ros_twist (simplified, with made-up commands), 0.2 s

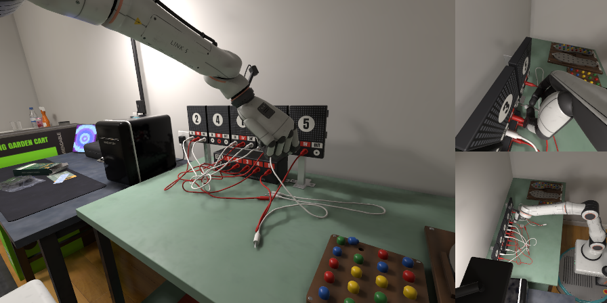R 726 -122 899, 45 18 -87, -4 -98 -22, 0, tips 25 53 154, 26 79 157, 9 63 91, -15 61 81, -31 59 73. Base. Camera 131 -386 1097, 77 58 -28, 59 -81 -6

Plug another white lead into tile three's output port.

twist: {linear: {x: 0.011, y: -0.001, z: 0.001}, angular: {x: -0.06, y: 0.06, z: -0.03}}
gripper: {position: 0.000}
thumb: {thumb_x: 0.000, thumb_y: 0.000, thumb_z: 0.000}
index: {index_x: 0.000, index_y: 0.000, index_z: 0.000}
middle: {middle_x: 0.000, middle_y: 0.000, middle_z: 0.000}
ring: {ring_x: 0.000, ring_y: 0.000, ring_z: 0.000}
little: {little_x: 0.000, little_y: 0.000, little_z: 0.000}
cmd_vel: {linear: {x: 0.000, y: 0.000}, angular: {z: 0.00}}
